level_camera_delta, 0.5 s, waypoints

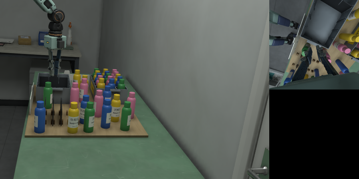R -365 418 1621, 1 100 2, 59 -2 81, 20. Base. Camera 609, 3 28 96, 99 -11 0

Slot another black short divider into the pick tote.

R512512320499570500500 B500500500
